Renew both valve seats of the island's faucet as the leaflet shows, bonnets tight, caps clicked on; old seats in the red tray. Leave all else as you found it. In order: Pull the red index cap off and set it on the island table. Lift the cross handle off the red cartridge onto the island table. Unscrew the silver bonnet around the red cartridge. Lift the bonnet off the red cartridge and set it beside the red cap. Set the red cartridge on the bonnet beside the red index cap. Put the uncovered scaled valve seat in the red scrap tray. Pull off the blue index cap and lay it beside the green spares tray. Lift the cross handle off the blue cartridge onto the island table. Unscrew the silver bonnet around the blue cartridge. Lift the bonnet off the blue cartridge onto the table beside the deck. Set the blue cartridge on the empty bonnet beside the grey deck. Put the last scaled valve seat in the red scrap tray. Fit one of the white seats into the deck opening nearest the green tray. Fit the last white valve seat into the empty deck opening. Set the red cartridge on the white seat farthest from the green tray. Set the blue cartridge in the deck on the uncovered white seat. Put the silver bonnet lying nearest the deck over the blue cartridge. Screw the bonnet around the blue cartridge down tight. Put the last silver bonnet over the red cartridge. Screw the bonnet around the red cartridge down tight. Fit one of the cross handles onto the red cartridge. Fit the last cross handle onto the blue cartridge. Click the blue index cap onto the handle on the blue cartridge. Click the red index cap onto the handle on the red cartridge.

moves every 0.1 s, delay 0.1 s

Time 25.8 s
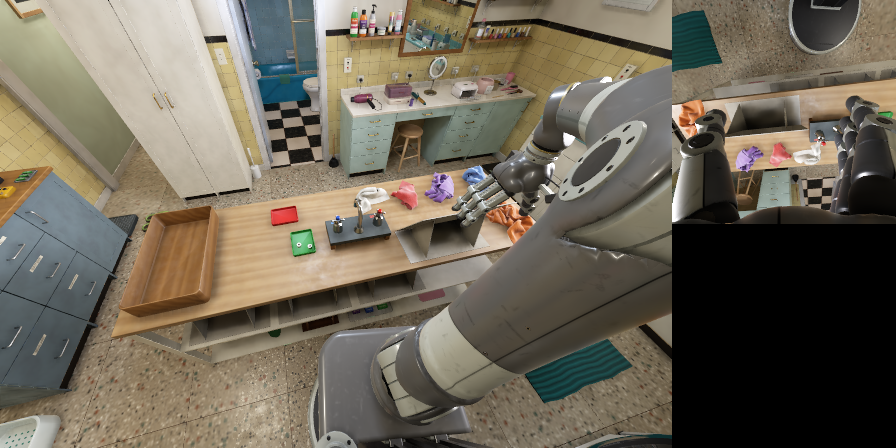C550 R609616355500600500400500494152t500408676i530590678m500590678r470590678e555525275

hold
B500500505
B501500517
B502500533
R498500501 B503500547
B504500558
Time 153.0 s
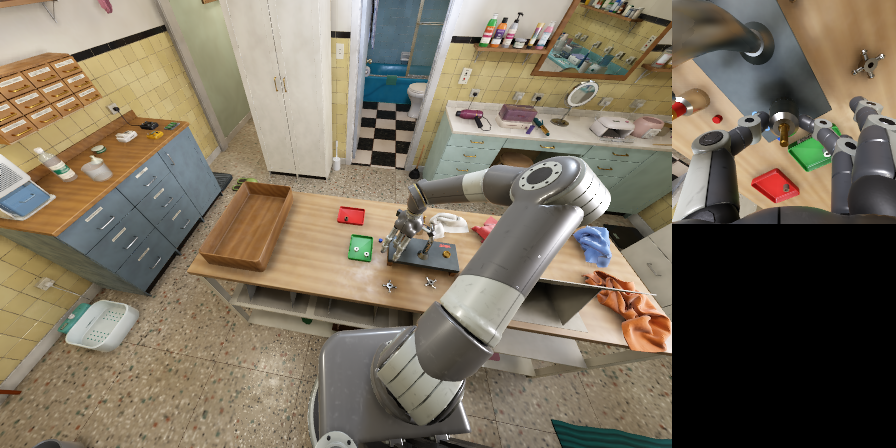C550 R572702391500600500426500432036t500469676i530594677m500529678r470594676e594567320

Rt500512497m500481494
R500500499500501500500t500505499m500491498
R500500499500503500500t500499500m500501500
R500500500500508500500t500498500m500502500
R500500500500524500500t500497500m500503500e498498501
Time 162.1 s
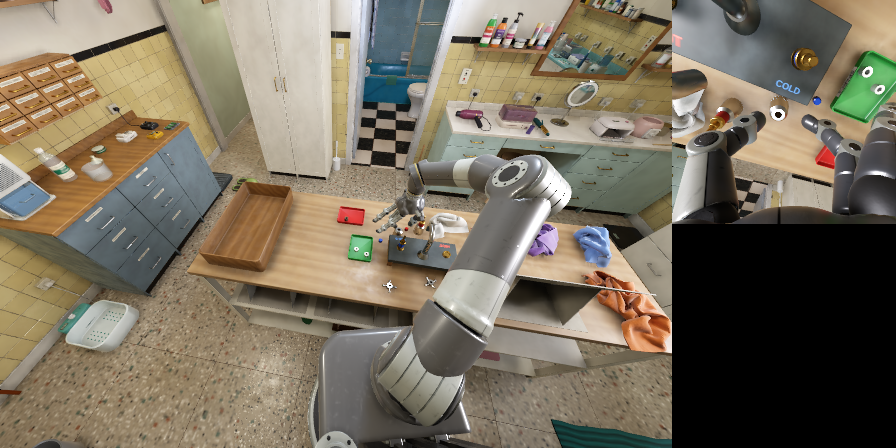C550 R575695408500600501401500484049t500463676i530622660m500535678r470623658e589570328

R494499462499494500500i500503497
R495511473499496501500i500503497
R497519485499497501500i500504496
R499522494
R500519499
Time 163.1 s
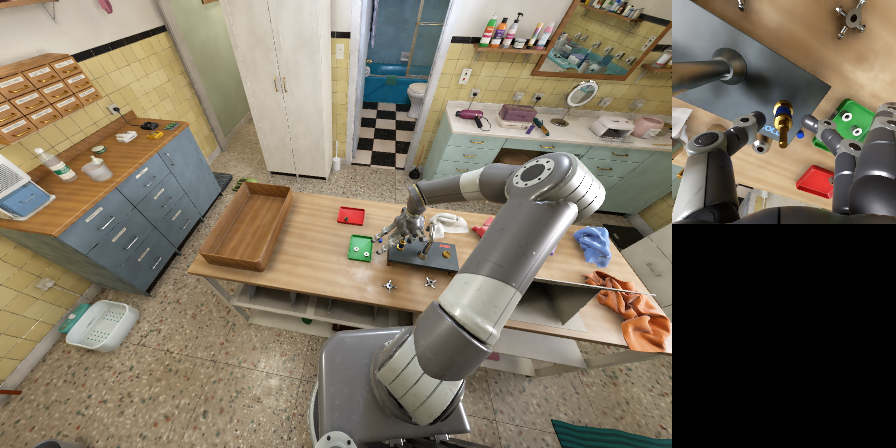C550 R572703391500600500403500475049t500463676i530621660m500535678r470624657e591566322

hold
Rt500504500i500503497m500495500
Rt500505500
Rt500505500m500495500
Rt500505500m500495500
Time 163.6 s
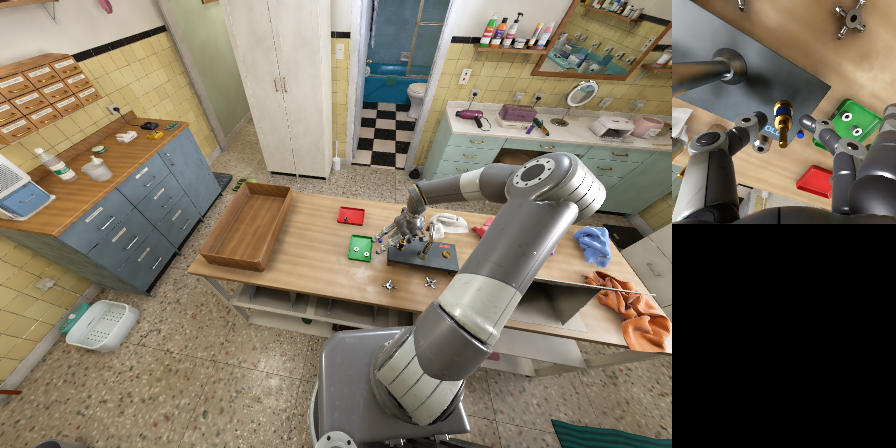C550 R572703391500600500403500475042t500466676i530625657m500531678r470624657e591566322

R500500499t500505500m500495500
Rt500505500m500495500
Rt500505500m500495500
R500500500500499500500t500505500m500495500
Rt500505500m500495500
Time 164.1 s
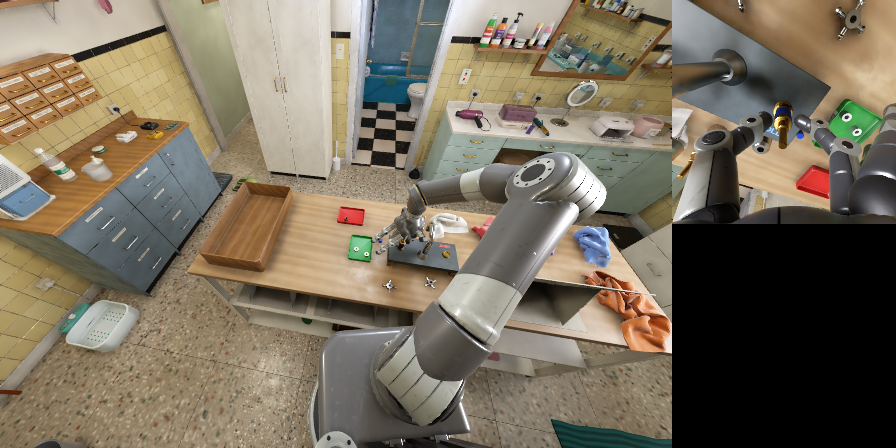C550 R572703391500600500403500475028t500473676i530625657m500524678r470624657e591566322

Rt500505500m500495500
Rt500505500m500495500
Rt500504498i500498502m500492497r500499501
Rt500510496i500493506m500483493r500493506
R500499500t500514494m500476489
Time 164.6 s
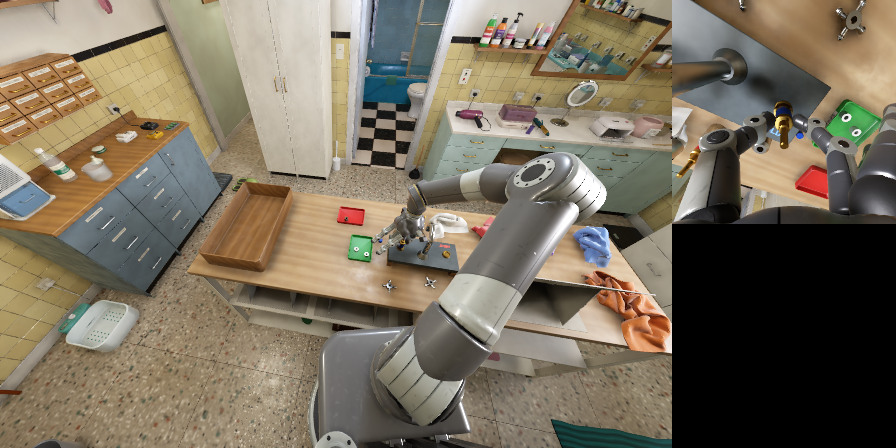C550 R572703391500600500403500474021t500476676i530624657m500520678r470624658e591566322

R500496500i500492506r500492506
R500489500t500515494i500492506r500492506
R500483501t500515495i500492506r500492506
R501480507i500492505r500492505
R502480516t500514495i500492505r500492505
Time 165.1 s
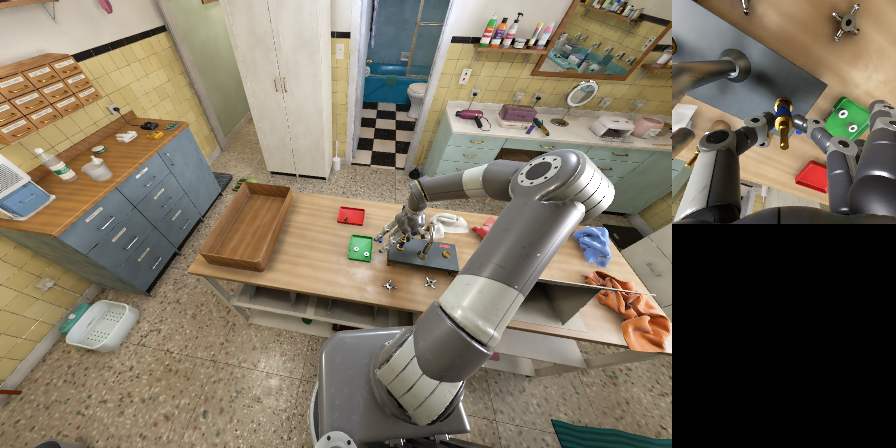C550 R572698391500600500403500474019t500477675i530612667m500519678r470612667e591564320

R504486529i500492505m500477490r500492505
R506494540i500492505r500492505e498519518
R506504543i500492505r500492504e498527524
R506511541e496530526
R505517533501501499500e495528523
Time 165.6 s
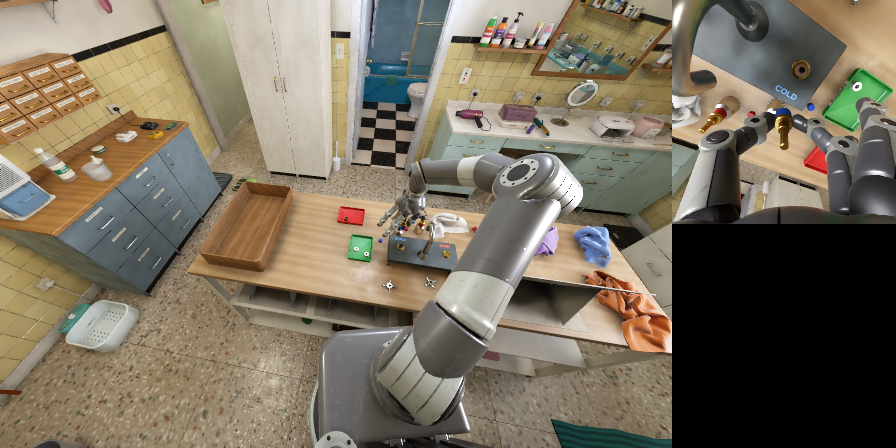C551 R575694410499600499403499474019t500477675i530600674m500519678r470599674e589570326

R503520523r500496501
R501519513
R501515505
R501510501
R500506500
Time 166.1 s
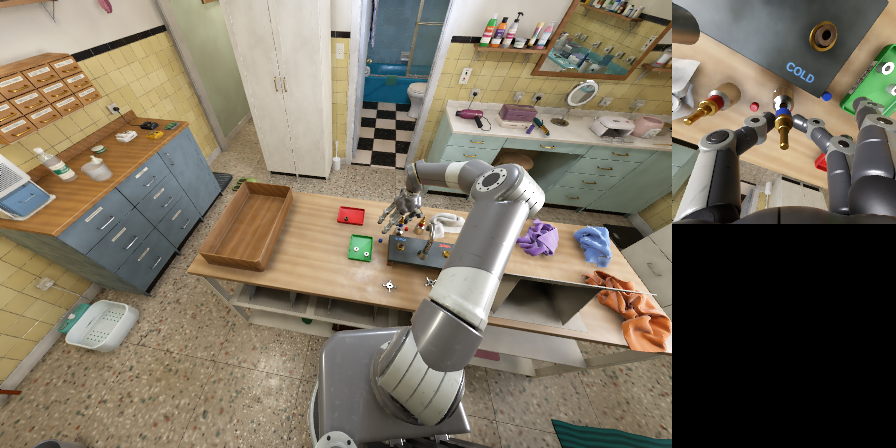C550 R576703419500600499403500475019t500477675i530598675m500519678r470594676e587582336

hold
hold
hold
R500507499
R500514499
R500515500
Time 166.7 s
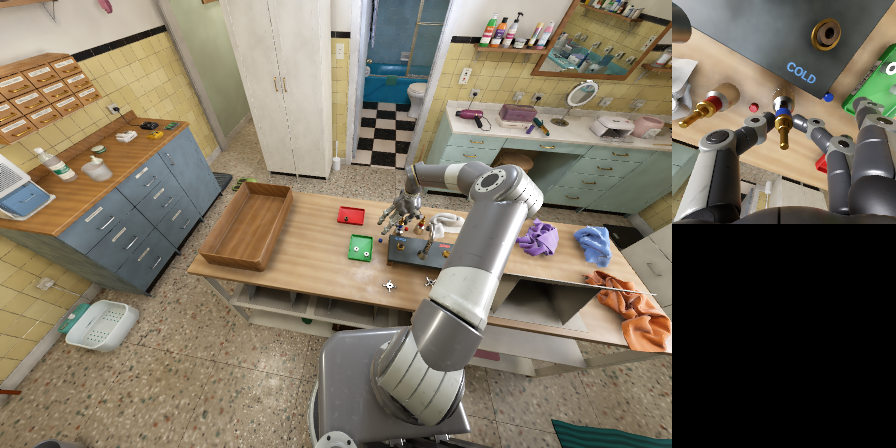C550 R576705419500600500403500475019t500477675i530598675m500519678r470594676e588583336

R500511500
R500507500
R500503500
hold
R500501499
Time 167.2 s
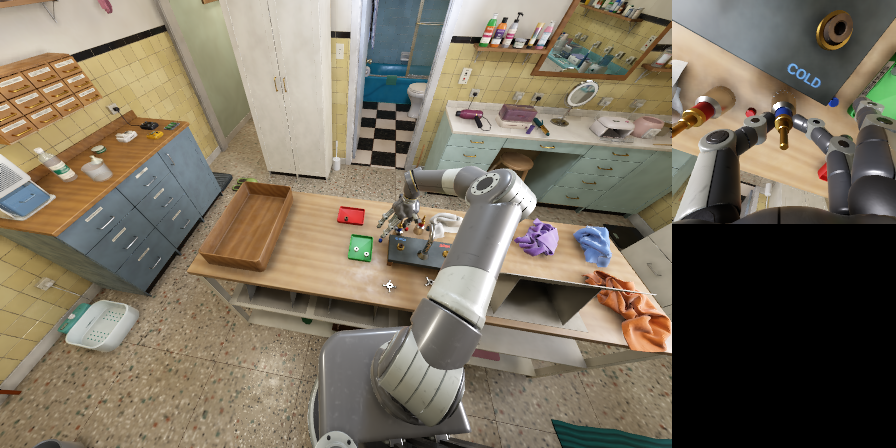C550 R576711419500600500403500475019t500477675i530598675m500519678r470594676e588586338

hold
hold
Rt500507498m500488496
Rt500501500m500499500
Rt500498500m500501500
Rt500497500m500503500
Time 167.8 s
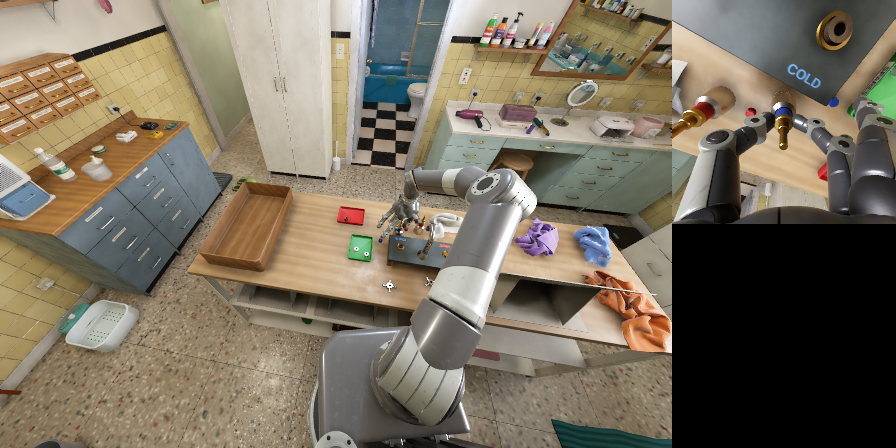C550 R576711419500600500403500475020t500477676i530598675m500520678r470594676e588586338

Rt500496500m500503500
R500499500t500496500i500502499m500505500r500502499
R500491500i500506497r500507497
R499481500i500514491r500515492
R499472498i500519488r500522488
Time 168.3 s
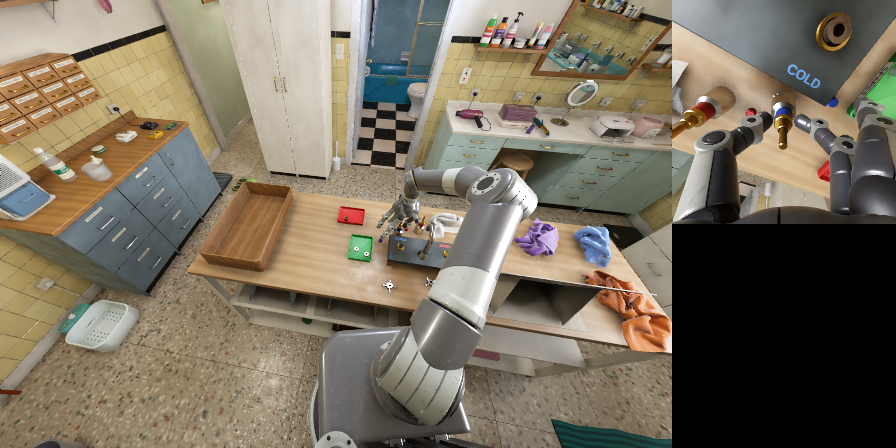C551 R576709419500600500403500475030t500472676i530600675m500525678r470596675e588585337

R499466494i500517488m500501500r500517489
R498466484i500513490r500513490e504473482
R496471472i500507494r500506495
R495482462i500504496r500504496
R494494457i500503498
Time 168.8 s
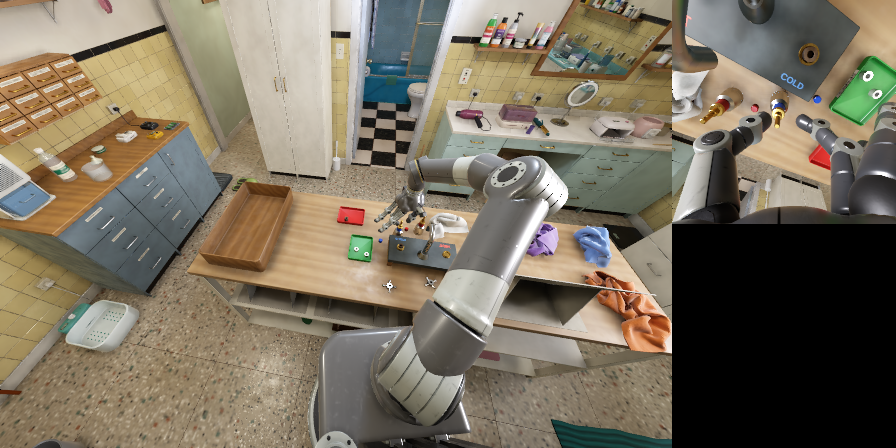C550 R575693412500600501403501475032t500471676i530622659m500527678r470617664e588571328

R494508459r500505495
R495519465
R497527477
R498529488
R499524495
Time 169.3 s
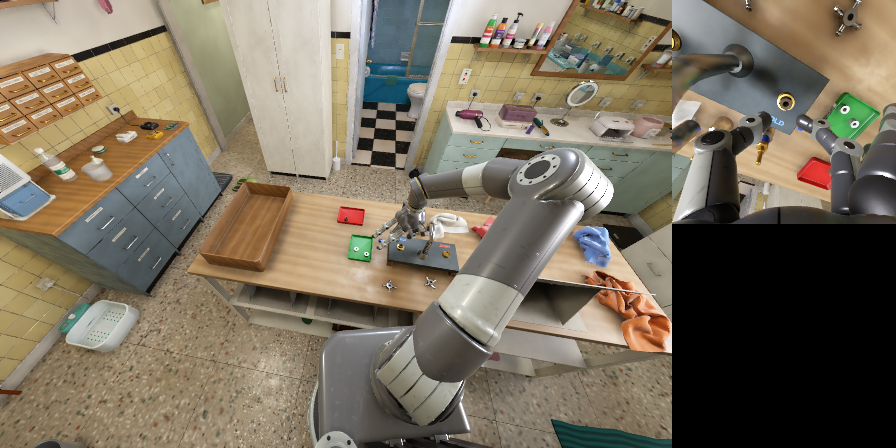C550 R572699392501600501403501475032t500471676i530625657m500527678r470624657e590564321

R500517499e505512506
R500511500
R500506500
R499503500
hold
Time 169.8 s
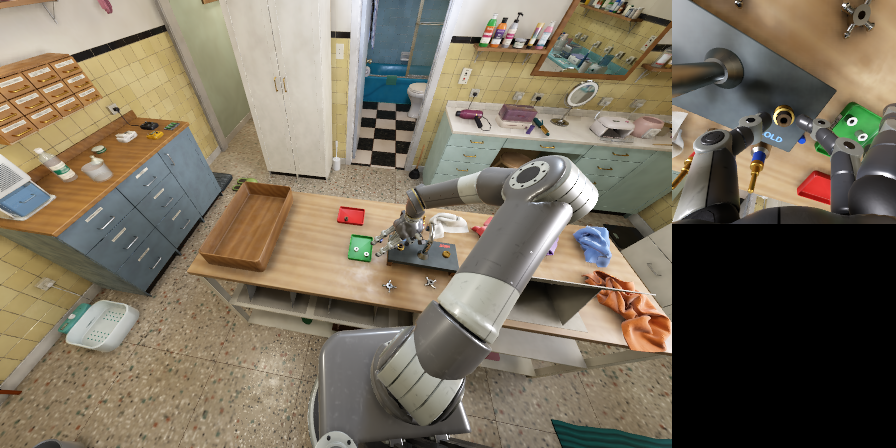C550 R572708391500600500403500475032t500471676i530625657m500527678r470624657e592569323

hold
hold
Rt500505500m500495500
R500499500
Rm500495500
Rt500505500m500495500
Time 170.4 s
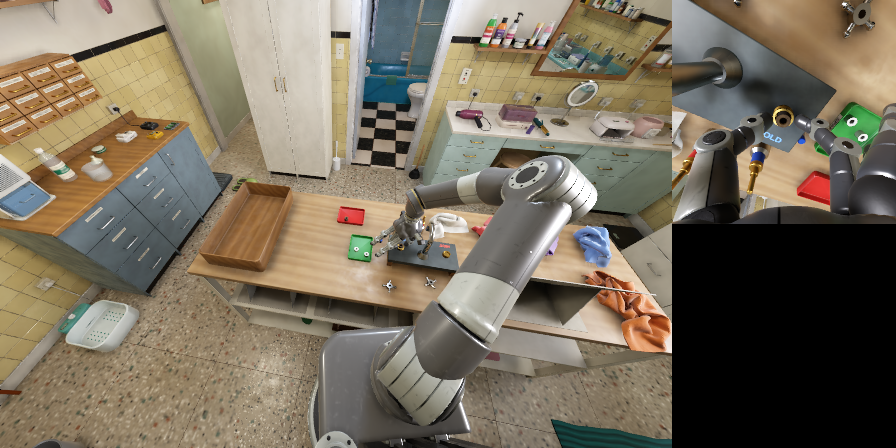C550 R572708391500600500403500475026t500474676i530625657m500524678r470624657e592569323

Rt500504500m500495500
Rt500504500m500495500
R500500500500499500500t500501500m500498499
Rt500503498i500498502m500493497r500498502
R500499500t500504498i500493506m500492496r500496504
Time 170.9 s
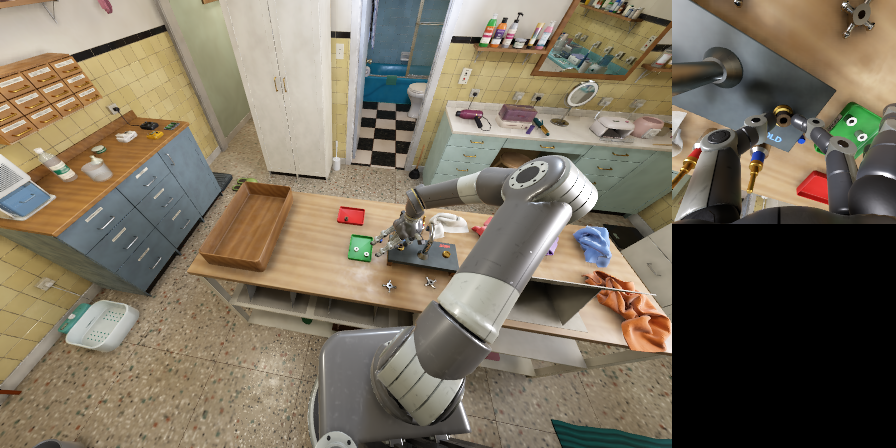C550 R572707391500600500403500474019t500478676i530625657m500520679r470624657e592569324

R500496500t500506498i500493506m500490497r500494505
R500488500t500507498i500492506m500490497r500492506
R498480501t500508498i500492506m500490497r500492506
R492472508i500492506m500488496r500492506
R485469516t500508497i500492505m500487495r500492505
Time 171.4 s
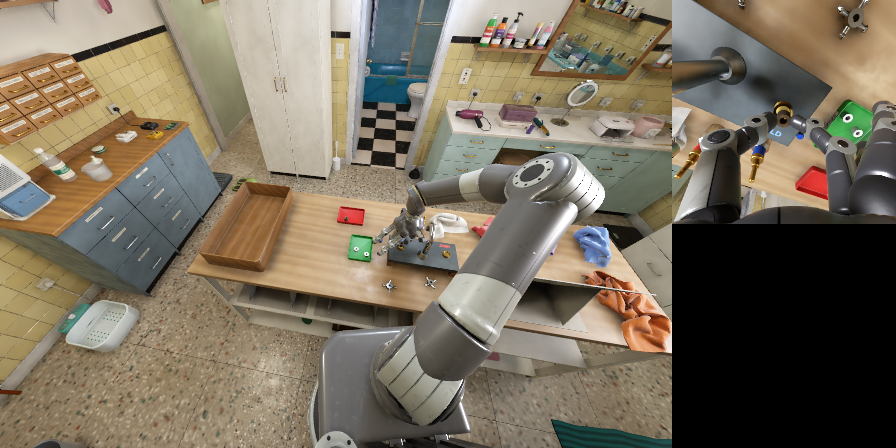C550 R571702391500600500404500474016t500479675i530615665m500518678r470616664e591566321

R477474526t500509497i500492505m500486495r500492505
R470482533i500492505r500492505
R467490536i500492505r500492505
R466495537i500493504r500492505
R466500537i500496502r500492504e481521528
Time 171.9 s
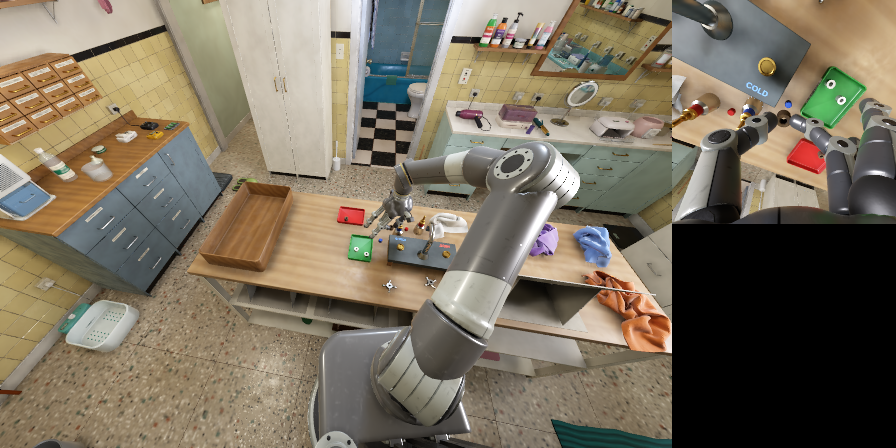C550 R558690406500600500403500474015t500479675i530603673m500518677r470604672e582565328

R466504537
R467509537i500498501
R467512536501501500500
R468517535i500498501r500498501
R470522534
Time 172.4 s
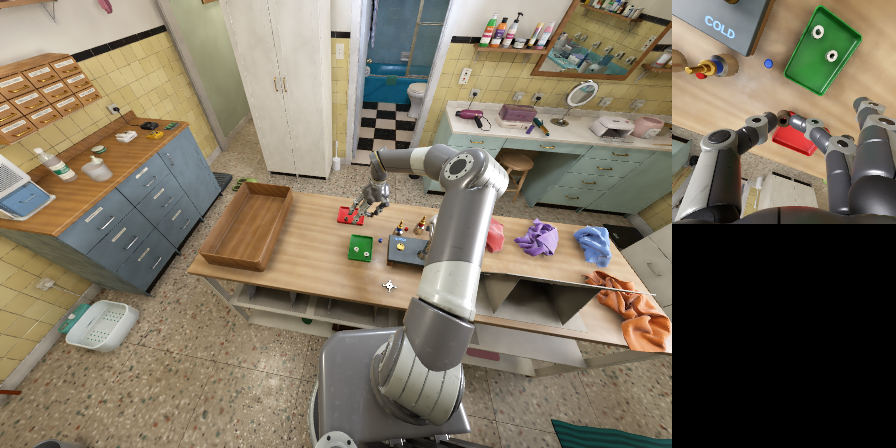C550 R539693426500600499403500475015t500479675i530598675m500518677r470596676e569579344

R472528531
R476532527
R482534520
R489533513
R495528507
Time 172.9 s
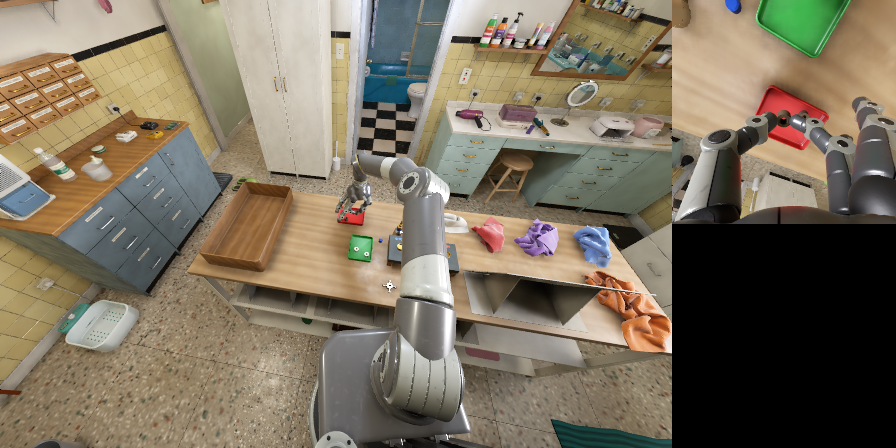C551 R525709442500600499403500475015t500479675i530597676m500518677r470595677e553600356

R498521503
R500513501
R501506500
R501503500
hold
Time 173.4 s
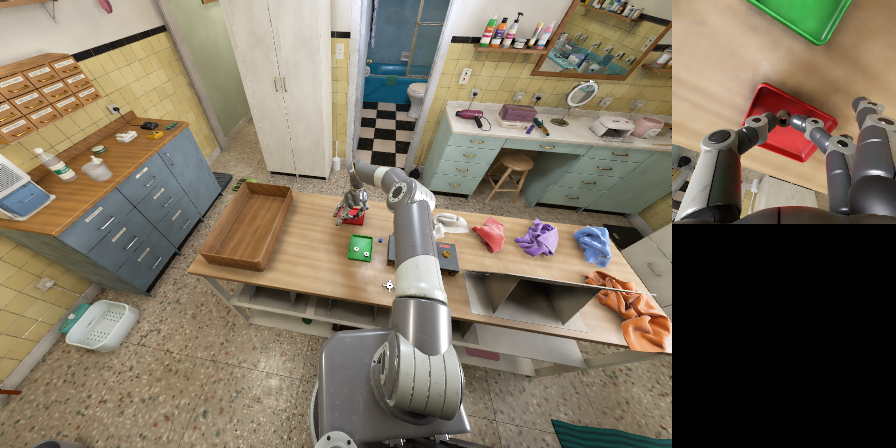C550 R523719444500600500403500475015t500479675i530597676m500518677r470594677e549609358

R500500500
hold
hold
R501505499
R501511499
R501511500
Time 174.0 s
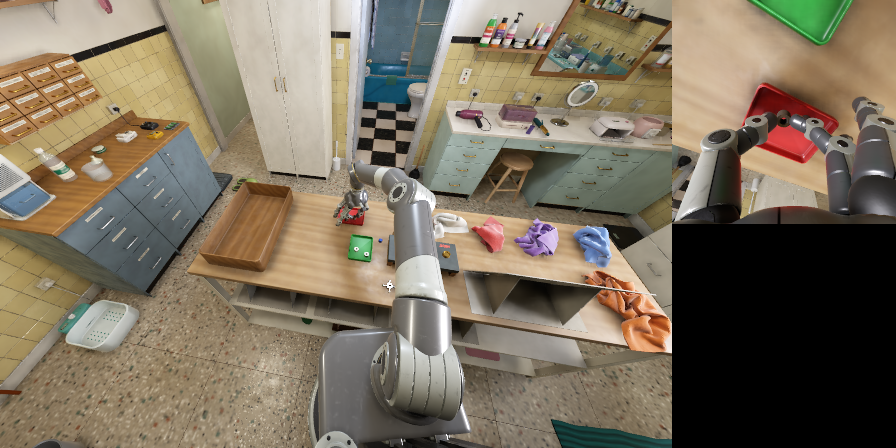C550 R524720444500600500403500475015t500479675i530597676m500518677r470594677e550609358

R500507501
R500505500
R500504499
hold
R500500500
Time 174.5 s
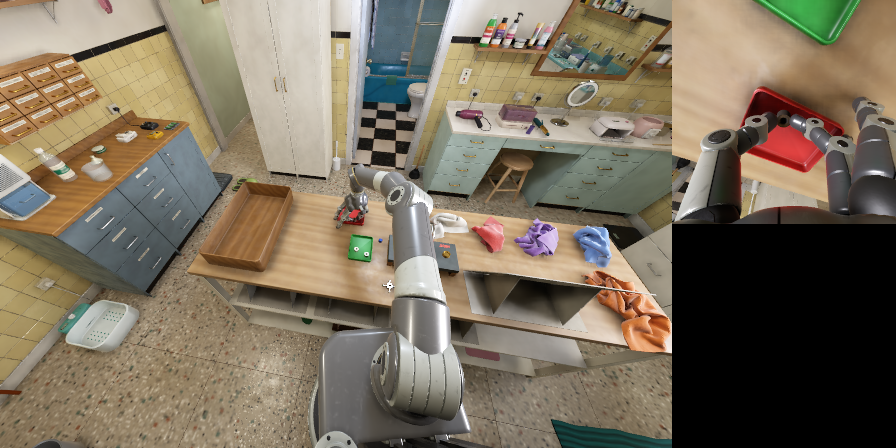C550 R524724444500600500403500475015t500479675i530597676m500518677r470595676e549612359

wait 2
Rt500505499m500493498
Rt500499500m500499500
Rt500498500m500501500
Rt500497500m500503500
Rt500496500m500504500
R500499500500499500500
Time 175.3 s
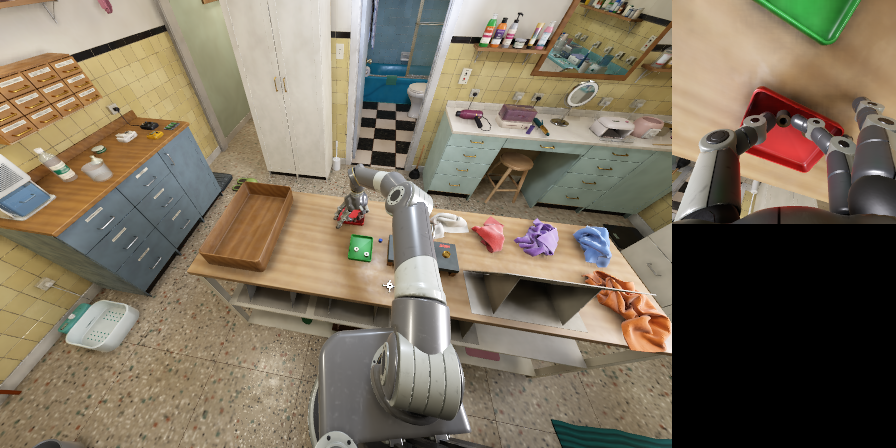C550 R524724444500600500403500475020t500477676i530597676m500520678r470595676e549612359

R500490500e504495499
R500479499e507487498
R501471492500498500500i500511494m500502500r500513493
R500468483499496500500t500499500i500517490r500517491
R500473469499493500500i500520487r500517490
